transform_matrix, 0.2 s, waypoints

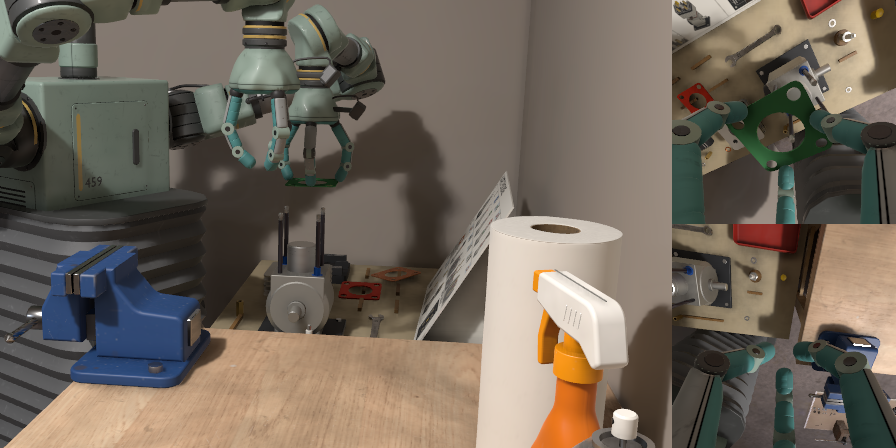R 481 -57 349, 0 0 -100, 11 -99 0, 22, tips 0 -19 146, 16 10 147, -16 10 146. L 384 197 289, 0 1 -100, 49 -87 -1, 75, tips 0 36 146, 43 -22 146, -46 -23 147. Base. Camera 1185 -934 494, -54 82 -21, 83 56 3
right matrix: 0.994 0.105 0.002 0.481 0.105 -0.994 0.002 -0.057 0.002 -0.002 -1.000 0.349; gripper: 0.022; thumb: 0.000 -0.019 0.146; index: 0.016 0.010 0.147; middle: -0.016 0.010 0.146
left matrix: 0.874 0.486 0.005 0.384 0.486 -0.874 0.011 0.197 0.009 -0.007 -1.000 0.289; gripper: 0.075; thumb: 0.000 0.036 0.146; index: 0.043 -0.022 0.146; middle: -0.046 -0.023 0.147
base: 0.000 0.000 0.000

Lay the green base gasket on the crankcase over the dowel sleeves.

right middle: -0.017 0.010 0.146
left matrix: 0.877 0.480 0.000 0.382 0.480 -0.877 0.000 0.170 0.000 0.000 -1.000 0.258; gripper: 0.060; thumb: 0.000 0.033 0.145; index: 0.029 -0.017 0.144; middle: -0.032 -0.019 0.146
